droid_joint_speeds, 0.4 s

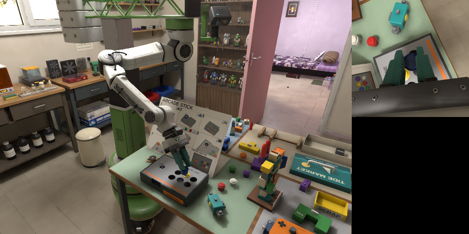R joints 121 89 -120 110 -124 24 30, 579 -399 136, 60 -23 -76, -36 -93 0, 23. Torso joints 513. Base. Camera 903 -1016 686, -46 78 -43, 86 50 -1

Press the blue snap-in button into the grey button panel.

[0.33, -0.13, -0.10, 0.23, -0.34, 0.05, 0.06, 1.00, -0.002, 0.000, 0.000, 0.000]
